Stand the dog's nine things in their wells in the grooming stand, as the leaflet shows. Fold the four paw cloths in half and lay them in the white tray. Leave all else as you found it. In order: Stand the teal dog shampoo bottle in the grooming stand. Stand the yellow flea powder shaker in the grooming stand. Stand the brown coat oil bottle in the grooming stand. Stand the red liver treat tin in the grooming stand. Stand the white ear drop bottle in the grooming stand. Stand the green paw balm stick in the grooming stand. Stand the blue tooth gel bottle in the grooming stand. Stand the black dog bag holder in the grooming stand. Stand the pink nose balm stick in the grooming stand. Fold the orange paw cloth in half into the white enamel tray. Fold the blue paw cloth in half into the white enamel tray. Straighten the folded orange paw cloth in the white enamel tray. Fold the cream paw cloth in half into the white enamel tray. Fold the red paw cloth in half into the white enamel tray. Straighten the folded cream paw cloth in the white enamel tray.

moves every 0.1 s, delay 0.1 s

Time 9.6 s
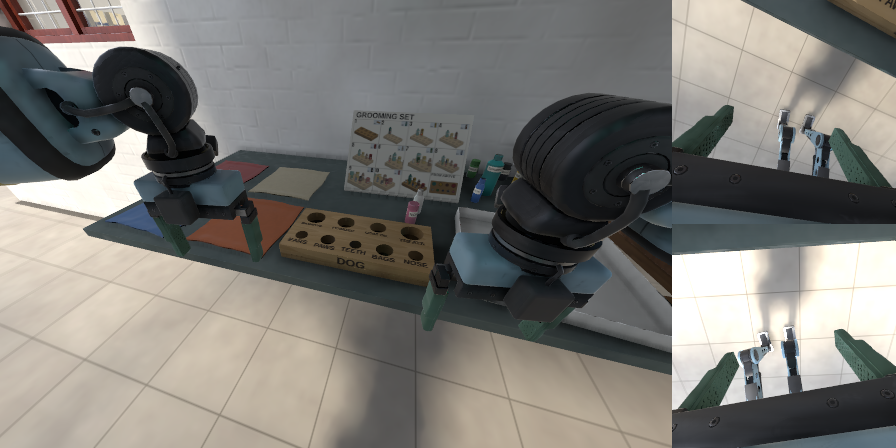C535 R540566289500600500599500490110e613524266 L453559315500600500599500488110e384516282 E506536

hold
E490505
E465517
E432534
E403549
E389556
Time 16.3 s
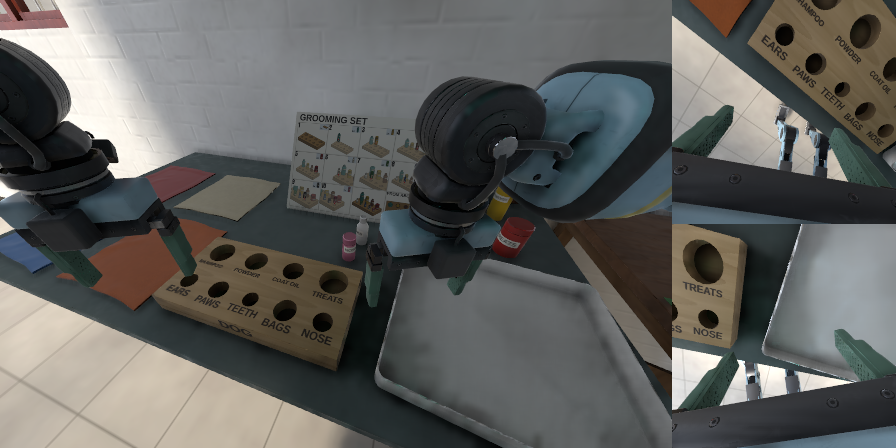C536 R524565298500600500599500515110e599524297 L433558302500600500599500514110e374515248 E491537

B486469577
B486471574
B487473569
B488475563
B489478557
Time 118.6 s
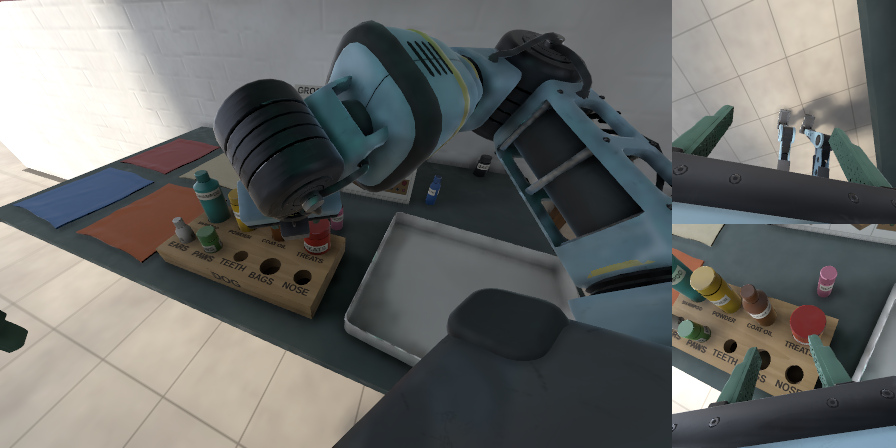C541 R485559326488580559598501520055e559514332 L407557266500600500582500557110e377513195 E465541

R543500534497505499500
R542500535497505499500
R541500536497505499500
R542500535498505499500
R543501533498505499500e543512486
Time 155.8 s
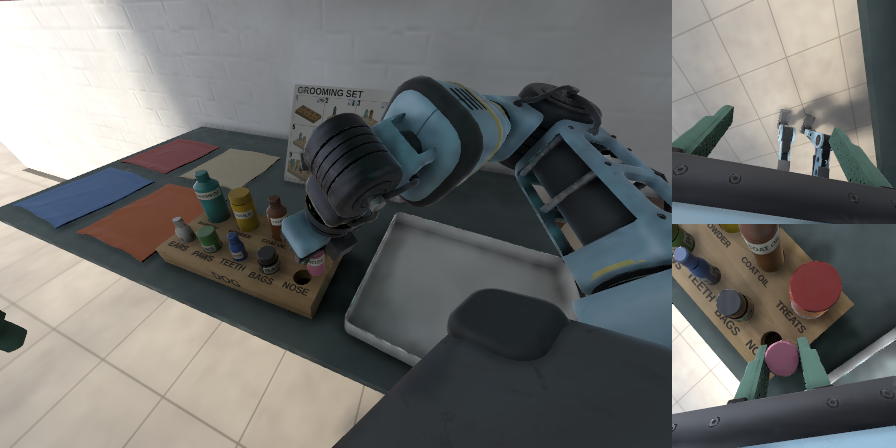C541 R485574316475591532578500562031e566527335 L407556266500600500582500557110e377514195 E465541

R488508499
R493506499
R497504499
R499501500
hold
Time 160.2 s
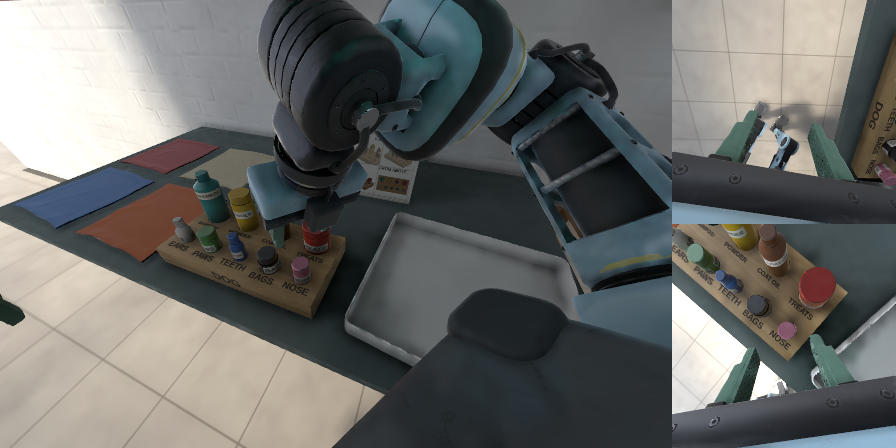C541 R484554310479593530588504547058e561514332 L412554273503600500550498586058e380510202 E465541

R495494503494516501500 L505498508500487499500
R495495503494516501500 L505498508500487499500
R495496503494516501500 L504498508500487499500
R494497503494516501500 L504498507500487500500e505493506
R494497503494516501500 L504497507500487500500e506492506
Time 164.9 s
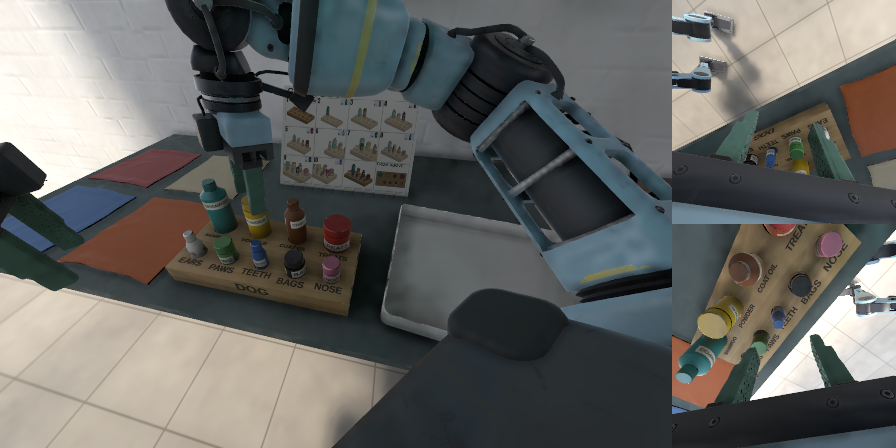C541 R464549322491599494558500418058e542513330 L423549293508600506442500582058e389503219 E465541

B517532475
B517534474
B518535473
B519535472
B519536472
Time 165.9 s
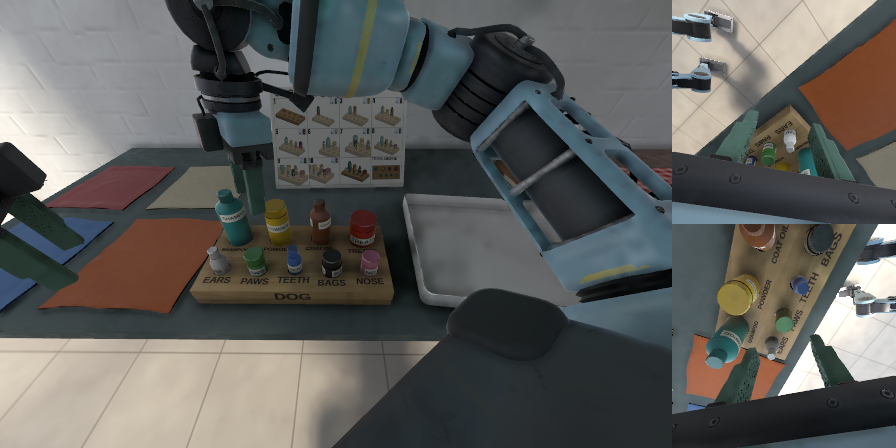C541 R464549322491599494558500418058e543513330 L423549293508600506442500582058e388503219 E465541

B521540469
B521540469
R500500500 B521540469
B521539469
B521539469
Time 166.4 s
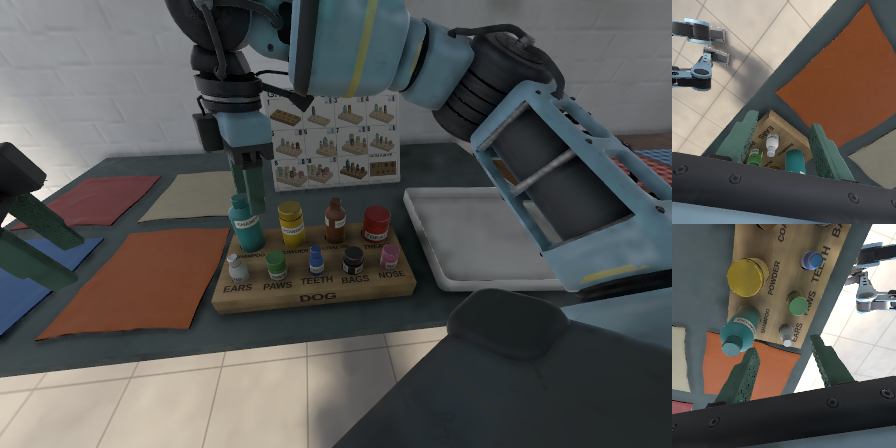C541 R464549322491599494558500418058e543513330 L423549293508600506442500582058e388503219 E465541

B521540469
B521540469
B521539469
B520538470
B520538470
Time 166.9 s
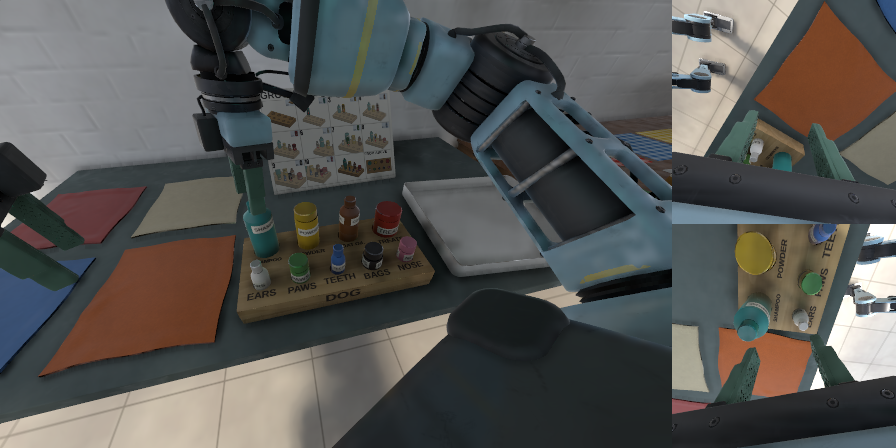C541 R464549322491599494558500418058e543513330 L423549293508600506442500582058e389503219 E465541

B520537471
B519536471
B519536472
B518535473
B518534474
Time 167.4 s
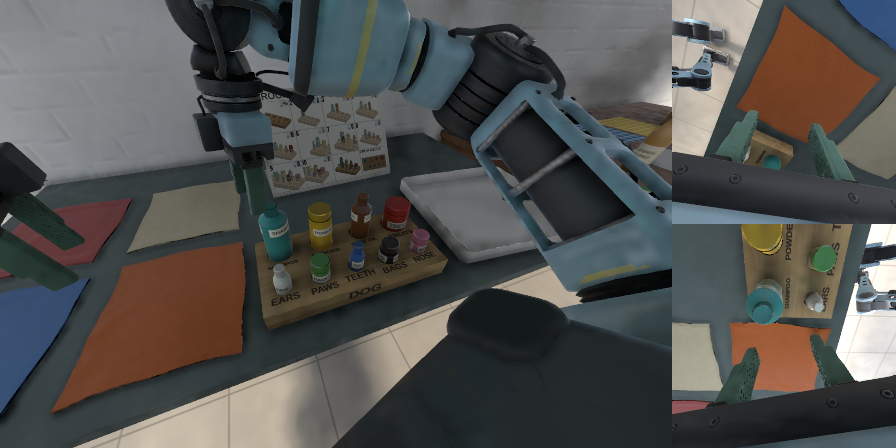C541 R464549322491599494558500418058e542513330 L423549293508600506442500582058e389503219 E465541

B517533474
B517532475
B516531476
B515529477
B514528478
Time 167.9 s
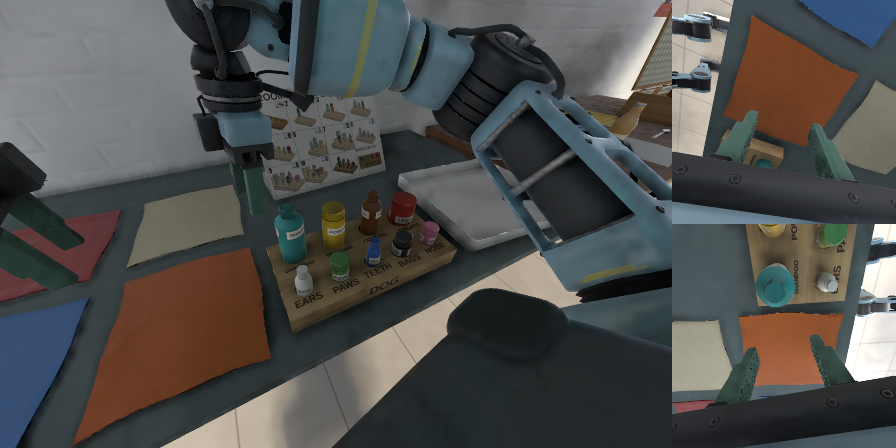C541 R464549322491599494558500418058e543513330 L423549293508600506442500582058e389503219 E465541

B514527479
B513525480
B512524482
B511522483
B511520484
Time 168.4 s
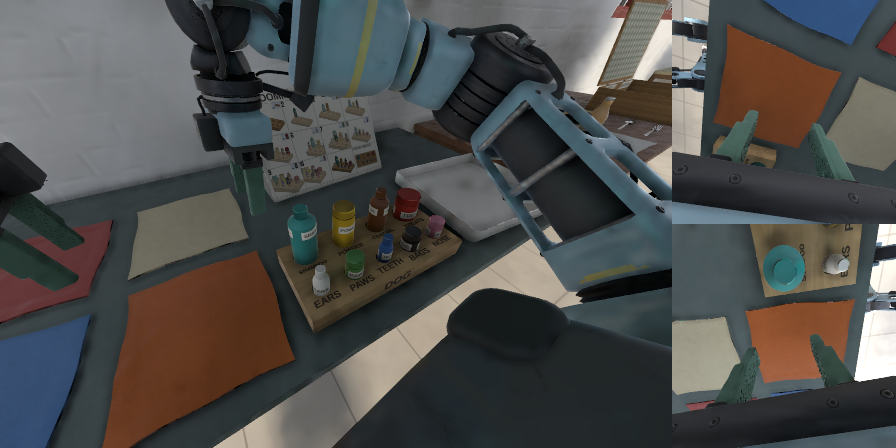C541 R464549322491599494558500418058e543513330 L423549293508600506442500582058e389503219 E465541

B510519485
B509517487
B507515488
B506513490
B506512491
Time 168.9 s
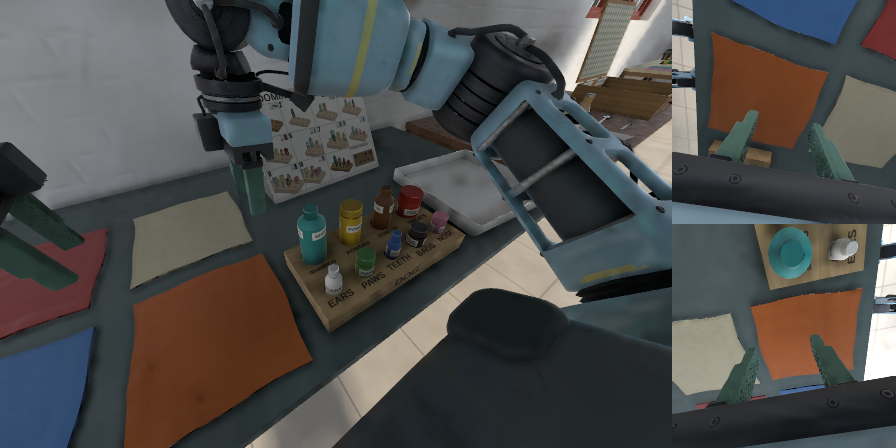C541 R464549322491599494558500418058e543513330 L423549293508600506442500582058e390503218 E465541

B505510492
B504508494
B503506496
B502504497
hold
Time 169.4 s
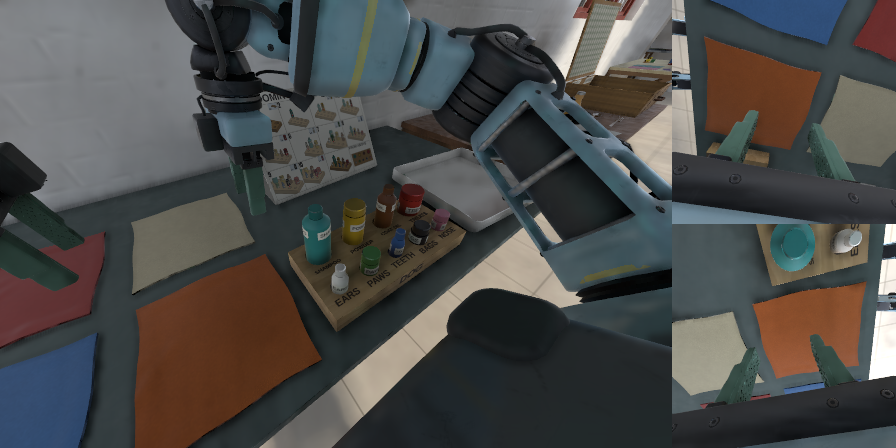C541 R464549322491599494558500418058e543513331 L423549293508600506442500582058e390503218 E465541

hold
hold
E503501
E521508
E552519
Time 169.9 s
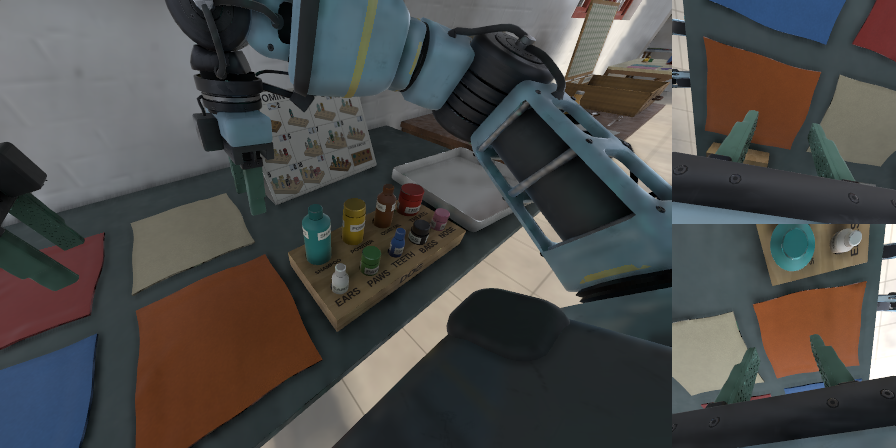C541 R464549322491599494557500418058e544513330 L423549294508600506443500582058e390503219 E465541

E584531
E605539
E608540
E590533
E557521
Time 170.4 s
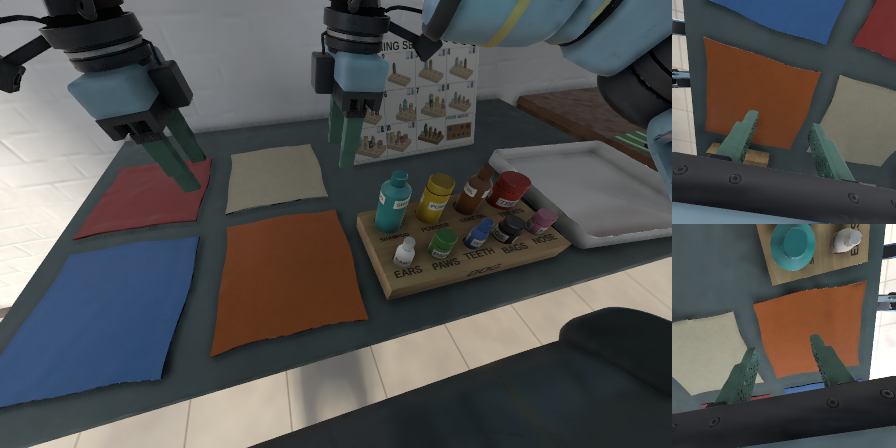C551 R509546329490599499514500401058e584510301 L459546322510600501486500599058e396500270 E492551

hold
hold
hold
hold
hold
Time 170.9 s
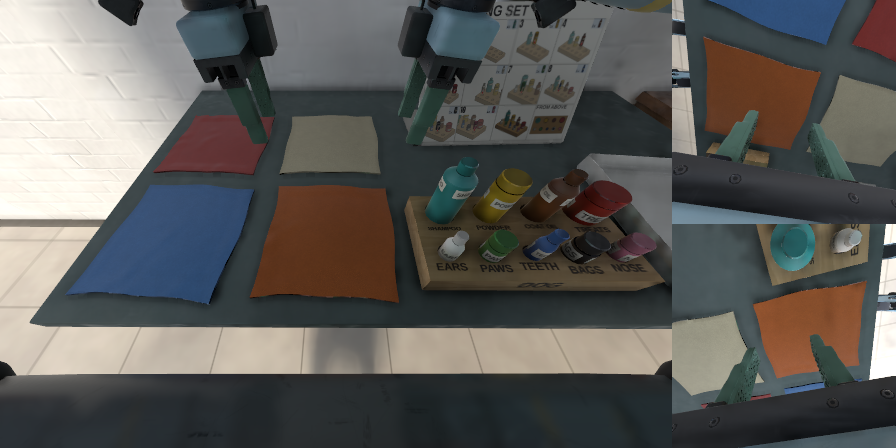C554 R523545327489599500500500400058e593509288 L473545327510600500500500600058e403499285 E500554

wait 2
Re500491496
Re500482492
Re499479491
Re498480491
Re497479490
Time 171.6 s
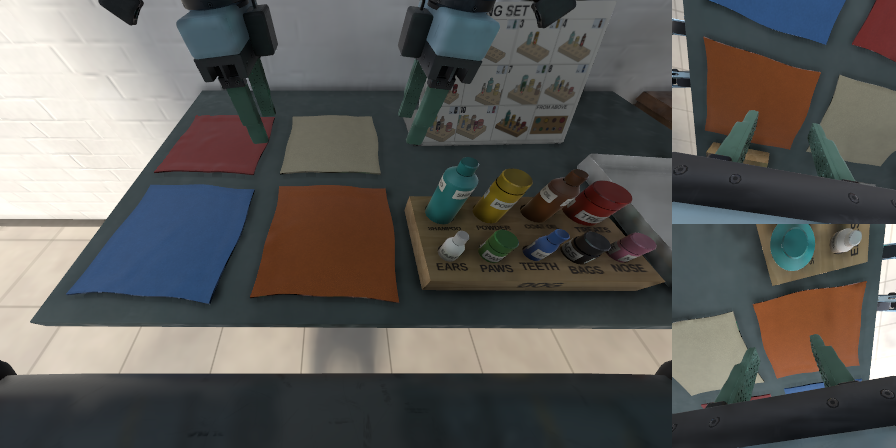C554 R523545327490599500500500400058e592501285 L473545327510600500500500600058e403499285 E500554

Re495479490
R500499500e496484492
R500499500e497492496
hold
hold
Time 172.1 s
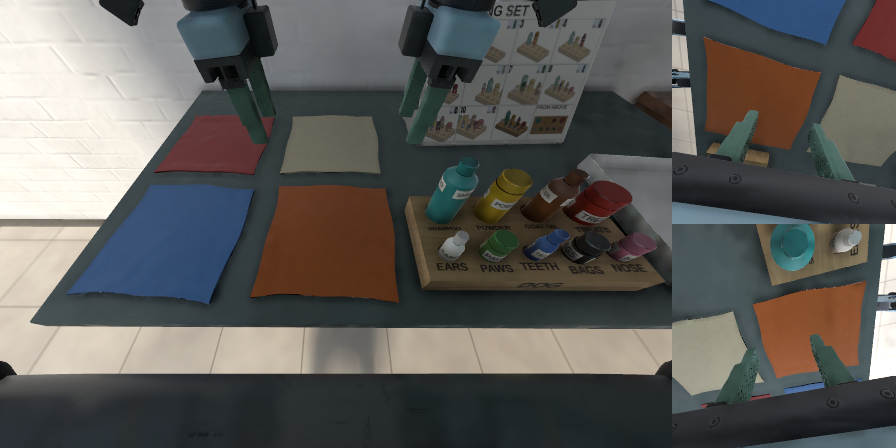C554 R523545327490599500500500400058e591494282 L473545327510600500500500600058e403499285 E500554

hold
R498506496e504507503 L498506496
R496514491e507514506 L497514492
R495522487e509521508 L495523488500501500500
R494528485500501500500e508518506 L494528485
R493531484e506513504 L494531485500501500500
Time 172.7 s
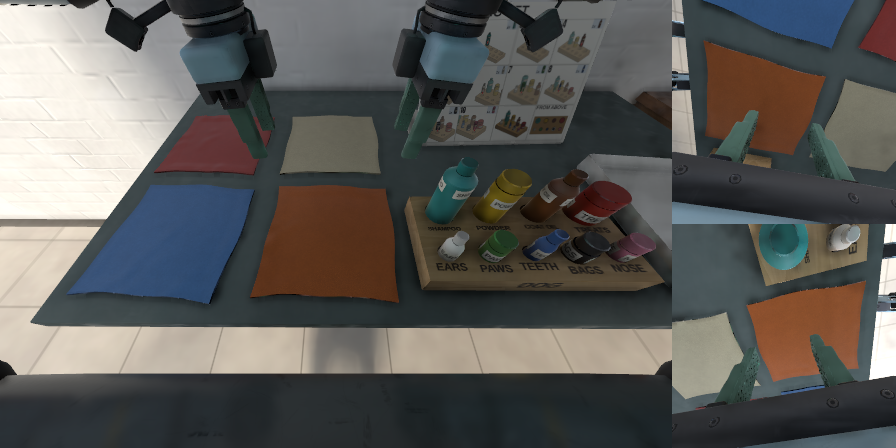C554 R521552323490599500500500400058e594501284 L471552323510600500501500600058e398502284 E500554

R494531484e503511504 L495532486
R496533486500501500500 L496533488
R497534489 L497533489
R498534491 L498534491
R499534492 L499534492
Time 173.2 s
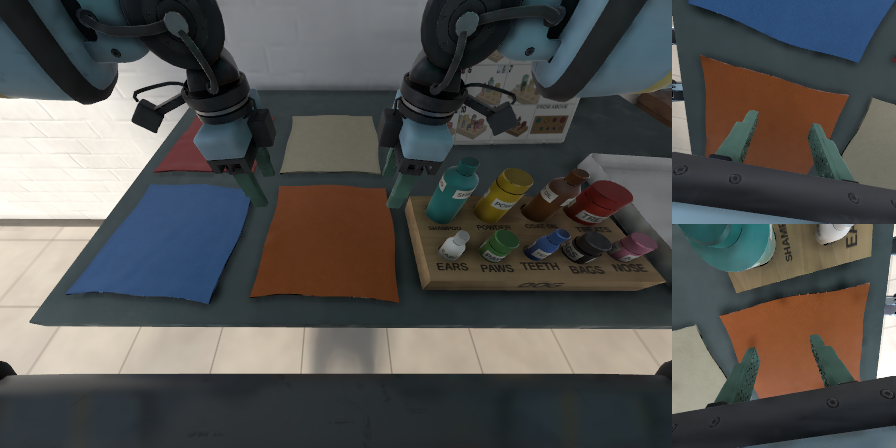C554 R518570316490599500498500400058e595508287 L468570316510600500501500600058e392509285 E500554

R500532493 L500531494500501500500e498510503
R500529495 L500528495e499509503
R500522497 L500522497e500508503
R500516498 L500516498
R500508499 L500508499
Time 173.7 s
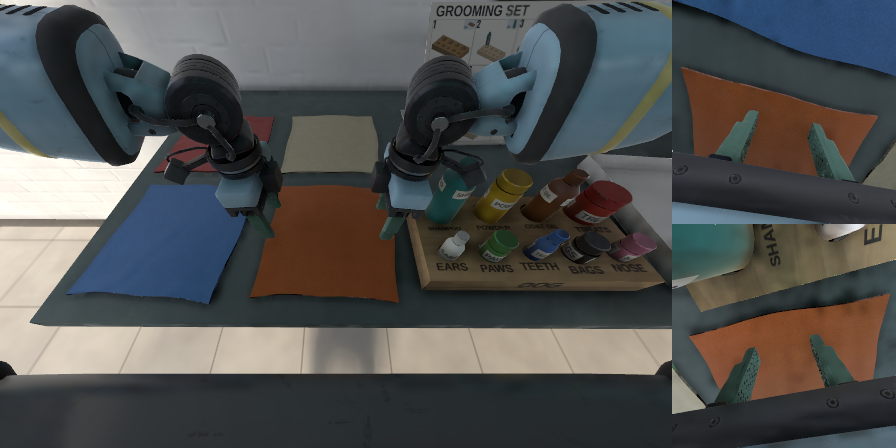C554 R518585313489599500498500400058e596514289 L468585314510600500502500600058e392515286 E500554

hold
hold
hold
R500505499500500499500 L500504500
R500510499 L500509500
